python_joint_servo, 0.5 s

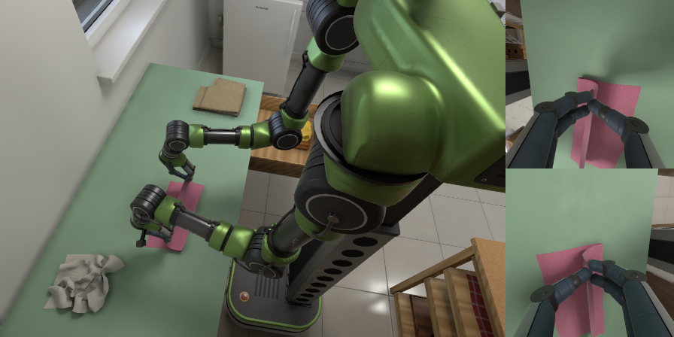R joints -14 2 92 -5 -74 -164, 458 -122 226, -33 1 -94, -94 1 33, 0, tips 0 -6 142, 12 7 144, -12 7 145. L joints -15 3 91 -5 -74 -165, 466 119 227, -33 0 -94, 94 0 -33, 0, tips 0 6 142, 12 -6 145, -12 -6 145. Torso joints 744. Base. Camera 214 471 1190, 0 -58 -82, -99 -14 9
right.servo_j([-0.251, 0.034, 1.608, -0.094, -1.289, -2.868])
right.gripper.move(0.000)
right.move_thumb(0.000, -0.006, 0.142)
right.move_index(0.012, 0.007, 0.144)
right.move_middle(-0.012, 0.007, 0.145)
left.servo_j([-0.253, 0.058, 1.583, -0.093, -1.287, -2.873])
left.gripper.move(0.000)
left.move_thumb(0.000, 0.006, 0.142)
left.move_index(0.012, -0.006, 0.145)
left.move_middle(-0.012, -0.006, 0.145)
torso.move(0.744)
base.move(0.000, 0.000, 0.000)

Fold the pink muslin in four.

right.servo_j([-0.221, 0.179, 1.347, -0.071, -1.239, -2.889])
right.move_thumb(0.000, 0.000, 0.140)
right.move_index(0.012, 0.002, 0.143)
right.move_middle(-0.012, 0.001, 0.143)
left.servo_j([-0.229, 0.205, 1.315, -0.074, -1.229, -2.888])
left.move_thumb(0.000, 0.000, 0.139)
left.move_index(0.012, -0.001, 0.143)
left.move_middle(-0.012, -0.001, 0.142)
